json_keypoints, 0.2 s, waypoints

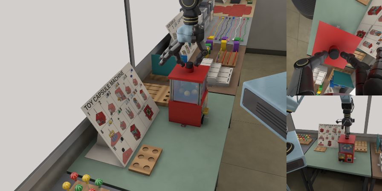R 616 162 293, 0 0 -100, 40 92 0, 37, tips 0 -31 175, 30 124 157, 0 30 178, -30 124 157. Camera -342 672 785, 82 -24 -52, -32 -94 -7
{"arm": {"points": [616.0, 162.0, 413.4, 604.9, 136.1, 293.4, 627.7, 188.3, 293.5], "thumb": [0.0, -30.7, 175.3], "index": [30.3, 124.3, 156.8], "middle": [0.0, 29.6, 177.9], "ring": [-30.3, 124.5, 157.0]}}

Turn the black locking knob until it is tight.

{"arm": {"points": [617.0, 161.8, 413.5, 618.3, 134.1, 293.4, 616.0, 189.9, 293.5], "thumb": [0.0, -29.1, 175.3], "index": [30.3, 123.5, 157.6], "middle": [0.0, 27.5, 177.9], "ring": [-30.3, 124.6, 157.2]}}
